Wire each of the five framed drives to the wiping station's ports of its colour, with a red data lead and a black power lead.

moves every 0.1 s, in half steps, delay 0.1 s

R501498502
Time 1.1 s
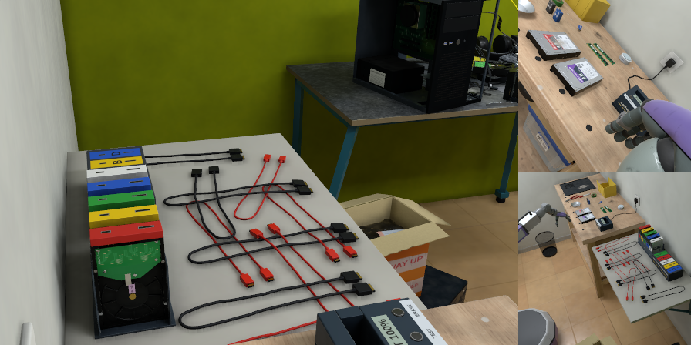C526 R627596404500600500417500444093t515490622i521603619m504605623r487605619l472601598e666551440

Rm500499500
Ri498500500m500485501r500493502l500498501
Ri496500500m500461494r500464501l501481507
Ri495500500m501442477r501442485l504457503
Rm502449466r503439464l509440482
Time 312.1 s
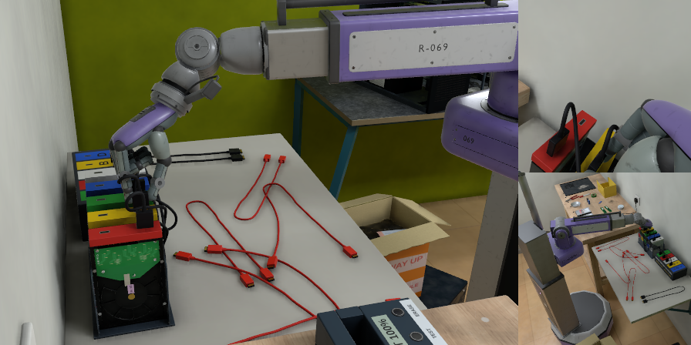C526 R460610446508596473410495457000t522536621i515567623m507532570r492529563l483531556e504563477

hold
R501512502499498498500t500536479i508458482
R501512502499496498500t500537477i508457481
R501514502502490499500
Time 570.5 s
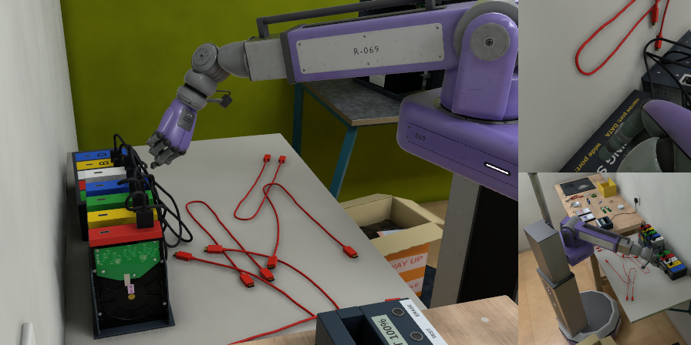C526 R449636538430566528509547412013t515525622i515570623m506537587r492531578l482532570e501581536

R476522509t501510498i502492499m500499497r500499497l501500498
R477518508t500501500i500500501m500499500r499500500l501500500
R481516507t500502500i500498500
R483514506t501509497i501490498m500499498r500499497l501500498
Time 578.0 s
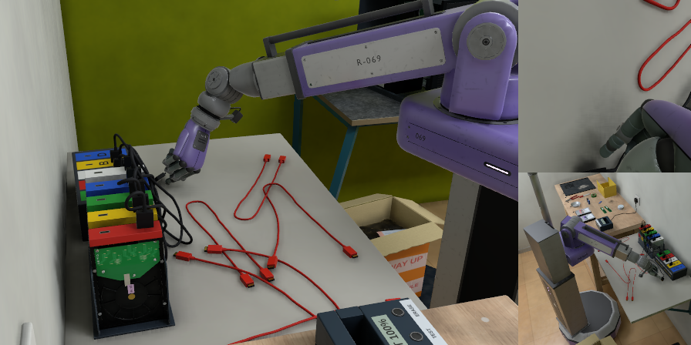C526 R455649548427560534511559420012t515528622i515573623m507537587r492532578l482532570e507592539

R519490498
Ri500498500
R500498500
hold
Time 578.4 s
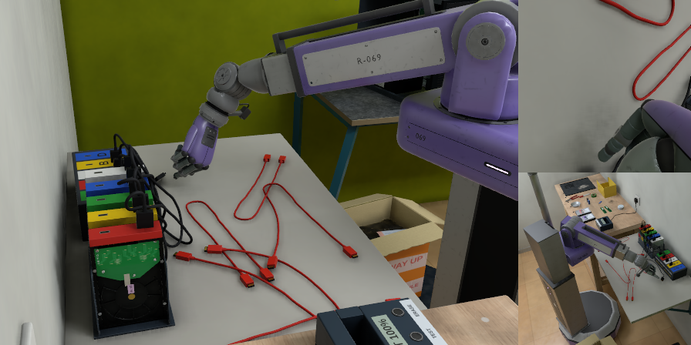C526 R459646548427560534511559420009t515528622i515567623m507537587r492532578l482532570e511590539

hold
R496488500487520506500
R493476499477540513500
R490474498470552516500
R490482498466556518500
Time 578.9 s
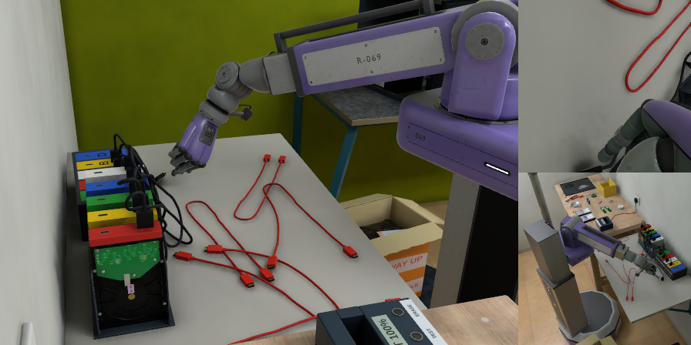C526 R459644548430560539499553415009t515528622i515567623m507537587r492532578l482532570e512589539

R491488500466556518500
R492490502466558518500
R489492501468556517500
R489494501469556519500
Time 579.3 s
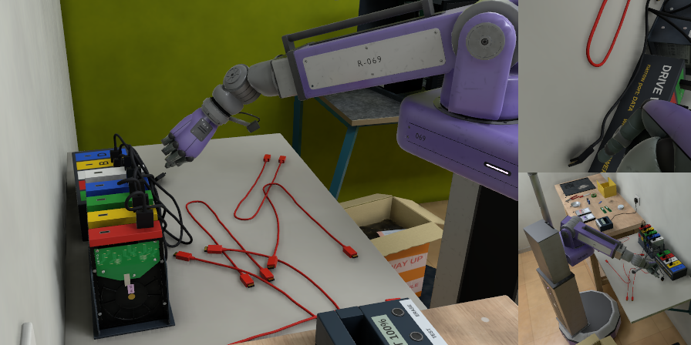C526 R457642548439562549465534413009t515528622i515567623m507537587r492532578l482532570e516590536

R489496501469556519500
R492496502467556520500
R494498501466556518500
R494498501468556517500
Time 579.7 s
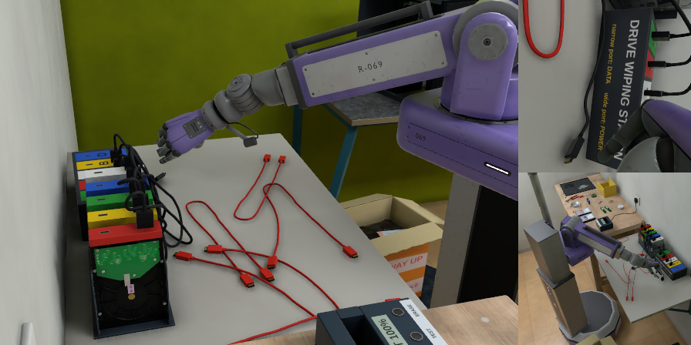C526 R455641549452567557431510429009t515528622i515567623m507537587r492532578l482532570e518593530

R492498502470552516500
R492498502472550515500
R494498501477542513500
R495498498483532510500
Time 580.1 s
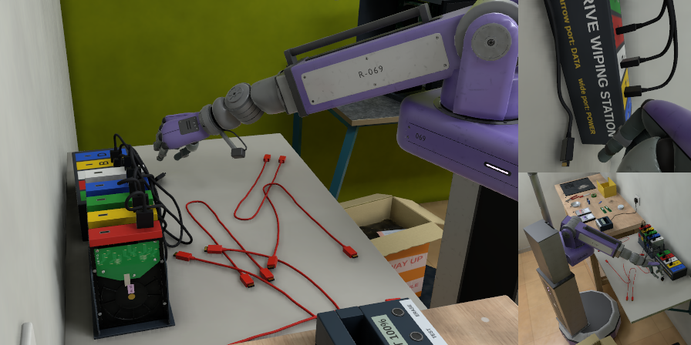C526 R454641550466575557408486463009t515528622i515567623m507537587r492532578l482532570e517595525

R496498500485526509500
R496498500486524509500
R496500500486524507500
R496500500486526507500
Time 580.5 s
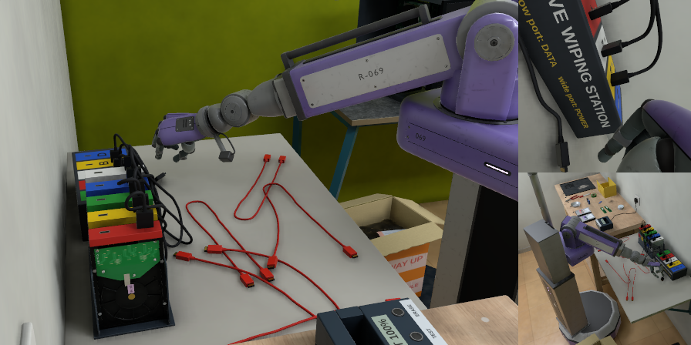C526 R454641550472579554404477484009t515528622i515567623m507537587r492532578l482532570e515595522

R494500501484530508500
R491500500483532510500
R490502498479536512500
R489506492474544515500
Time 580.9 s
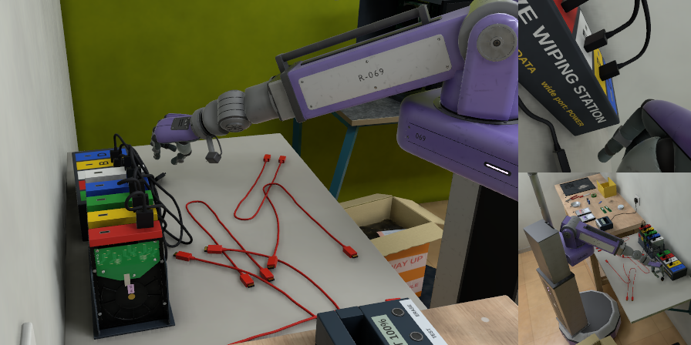C526 R452642550478584550404471505009t515528622i515567623m507537587r492532578l482532570e512596519

R489508485472550515500
R491512476476544514500
R494514472483532510500
R497510479491516504500
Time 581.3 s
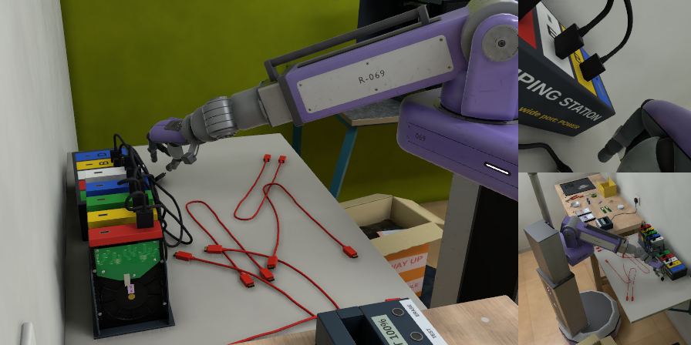C526 R450644547483590541414466538009t515528622i515567623m507537587r492532578l482532570e507597513

R498504492496506502500
hold
hold
R498510505t500501500i500499500
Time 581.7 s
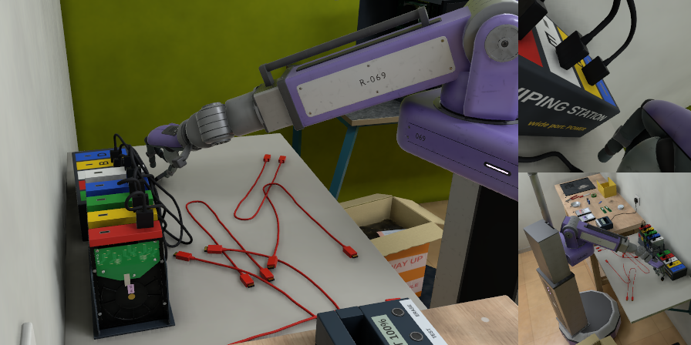C526 R450645544484591538418466546009t515528622i515567623m507537587r492532578l482532570e505598510

R496522511
R497526512
R499522512
R498520510
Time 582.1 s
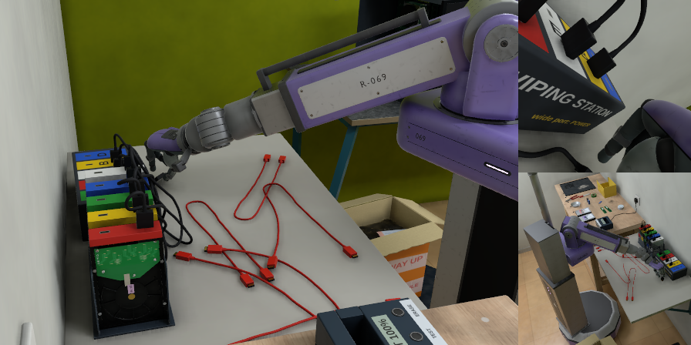C526 R449648546484591538418466546008t515529622i515566623m507537587r492532578l482532570e505601511

R498518510
hold
hold
hold
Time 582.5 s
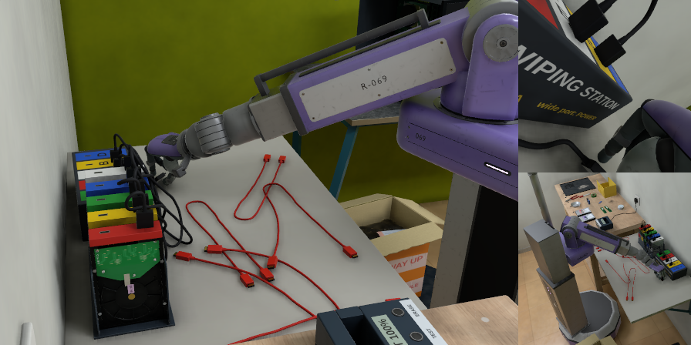C526 R449652547484591538418466546006t515530622i515566623m507537587r492532578l482532570e504604513

Rt500501500i500498500
R500502500502500499500t500504500i501495499
hold
R500500500t500504500
Rt500503500i499502500
Rt500503501i499504501
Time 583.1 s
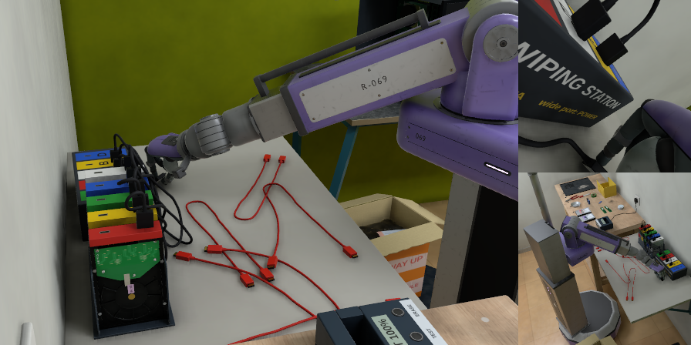C526 R449652547484591539418466546000t515534622i516561622m507537587r492532578l482532570e504604512

Rt500503500
Rt500504500
Rt500505500i500498500
Ri501496499
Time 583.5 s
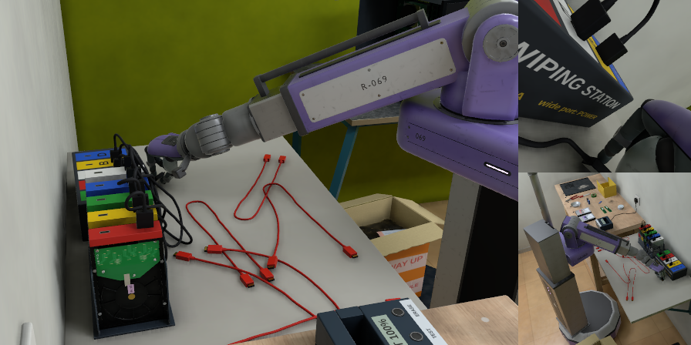C526 R449652547484591539418466546000t515538622i515565623m507537587r492532578l482532570e504604513

Rt500504500i501495499
Rt500505499i500501500
Rt500507497i500498500m500499499r500499499l501500500
Rt501513494i501490498m500498496r500499496l501500497
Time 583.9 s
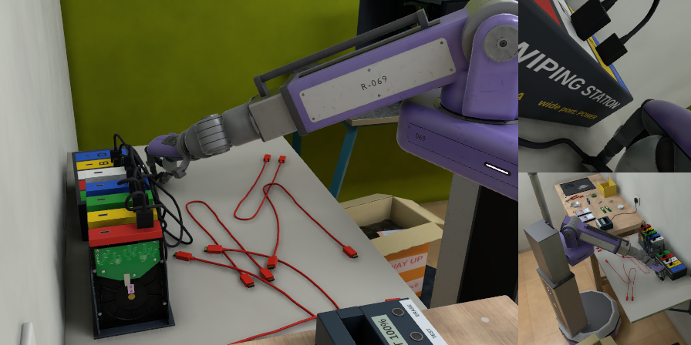C526 R449652547484591539418466546000t515540623i516563622m506537587r492532578l482532570e504604513

Rt502516492i503483496l502499496
Rm500498496r500499496l502499496
Rt501518492i502483495m500498496r500499496l502499496
Rt501519492i502484495m500498496r500499496l501499496
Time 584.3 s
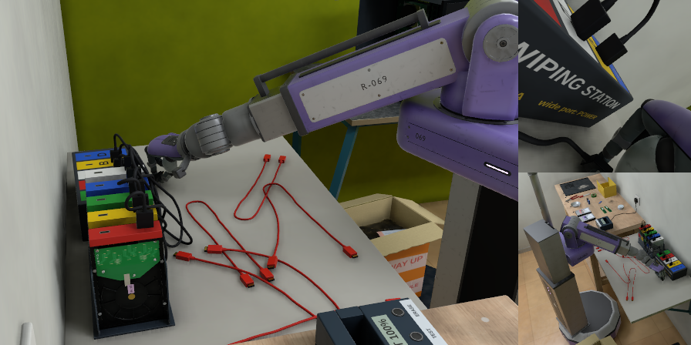C526 R449652547484591539418466546000t516542621i517561622m506537585r492531575l483531567e504604513

Rm500498496r500499496l501499496
R500496500m500498496r500499496l501500496
R500492500m500499496r500499496
R500486500t502518492m500499496r500499496l500500498
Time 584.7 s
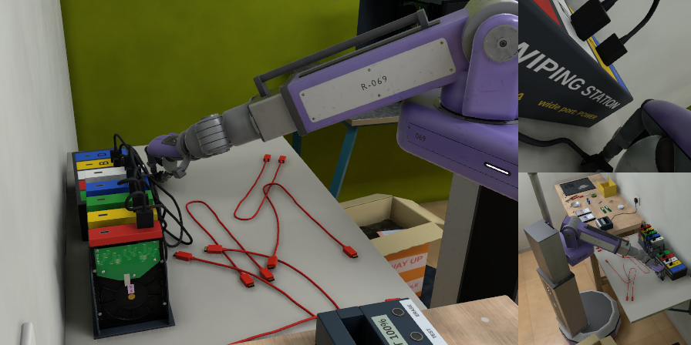C526 R449652547484591539418466546000t516542621i517561622m506536582r492529571l484530561e504604513

R500482500m501499496r500499496l500500498
R500484500t502517493m501499496r500499496
hold
Rm500499496r500500497l500501499
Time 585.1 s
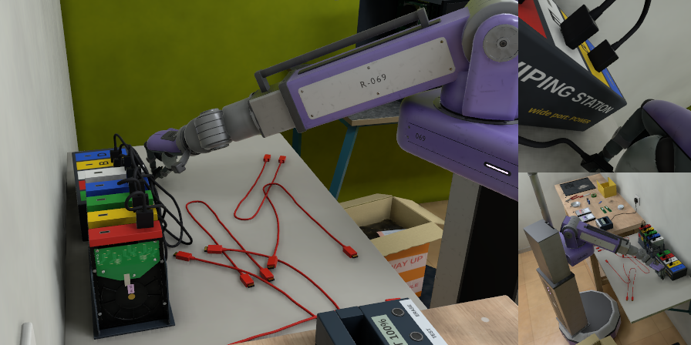C526 R449649547484591539418466546000t516543621i517561622m506535579r492528567l484530558e504601512

hold
Rm500499496
R500490509499500503500m500499496r499501498
R499474527500500509500
R498458543500502518500m500499497
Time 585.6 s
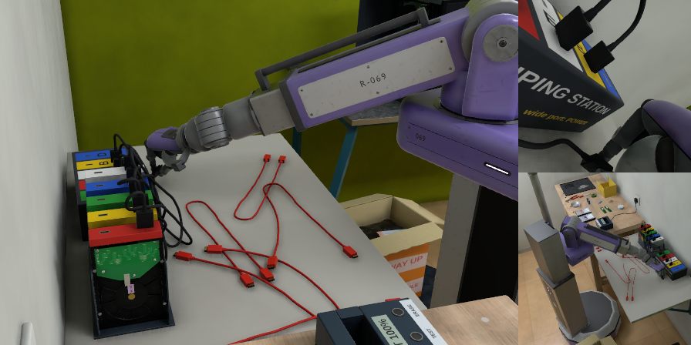C526 R449648549483591539418465546000t516543622i517561622m507534574r492528564l483531556e504601513

R496450548499502522500
R488444550499502527500i502482494m500499498
R478444548502502532500
R465448543501504539500m500499498
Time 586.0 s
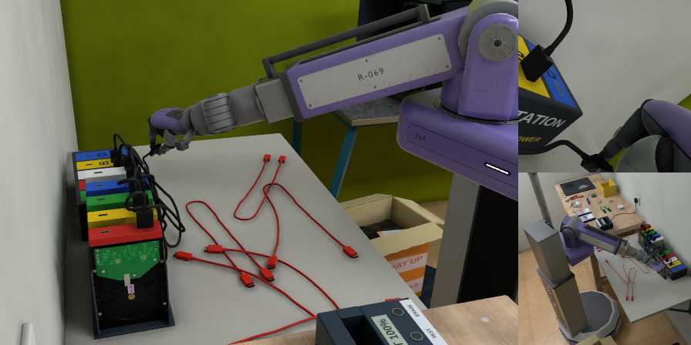C526 R447639557472588539424455547000t515543622i517561622m507534572r492529564l483531556e507597520

R451460532502504546500
R442478518500506551500
R443500505501504555500
R456518492501502548500
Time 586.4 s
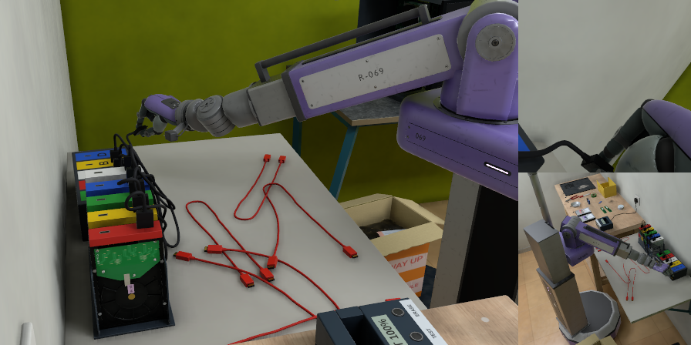C526 R438631564449576540441435548000t515543622i516561622m507533571r492529564l483531556e504601525

R476530482502500537500
R495532480500502524500
R503530483500502513500
R504522489499500507500
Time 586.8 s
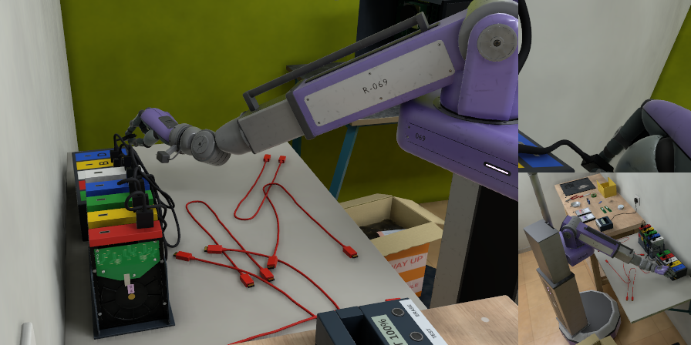C526 R432636561431560542461422549000t515543622i516561622m507533571r492529564l483531556e500615523

hold
hold
hold
Rt502513495i502487497r500500499
Rt501504498i501495499m500500499
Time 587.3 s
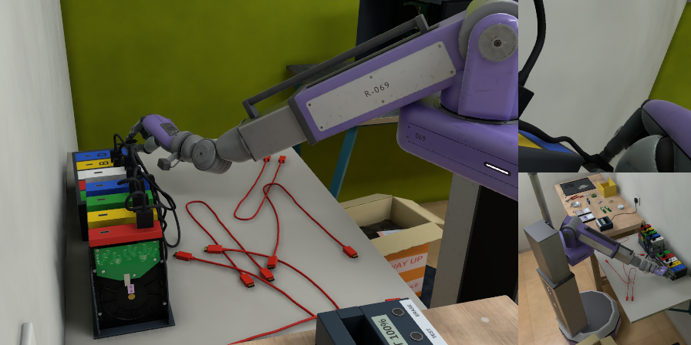C526 R432638560430558541463421549000t515543622i516561622m507533571r492529564l483531556e500618522

Rt500499500i500499500m500500501r499500500
Ri500501500m500500501r499500500
R502500499t500500499m500500501r500500499
Rt500500499i500501500m500500499r500500499
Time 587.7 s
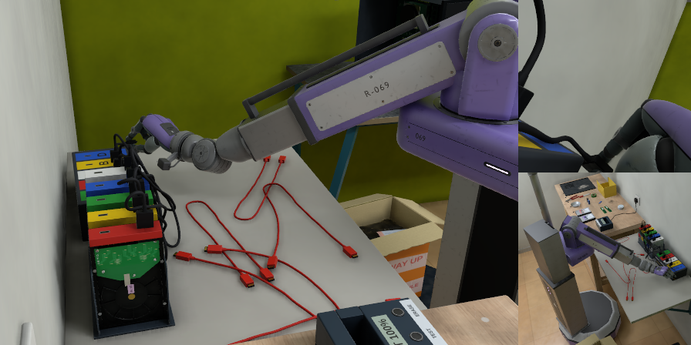C526 R432638560430558541463421549000t515541622i516562622m507533571r491529565l483531556e500618522

Rt500497500i500503500m500500499
Rt500492500i500508500m500501503r500500503l500499504
Rt500489500i499509500m500501510r500501507l500500505
Rt500490500m500501507r500501505l500501509
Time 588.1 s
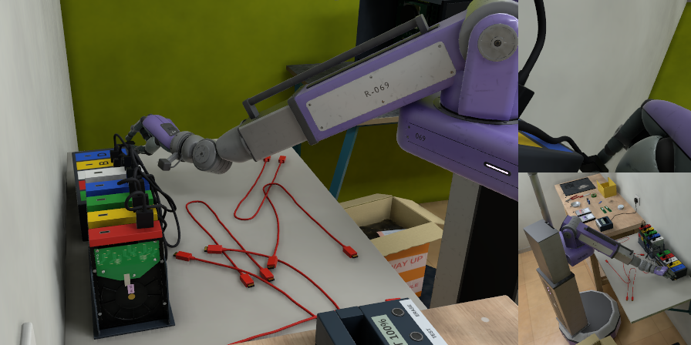C526 R432638560430558541463421549000t515538622i516566622m507534572r492529565l483531557e500619522

Ri500502500m500501505r500501503l500501506
Rm500501506r500501503l500500506
Ri500498500r500501503l500500505
R502496499m500501505r500501503
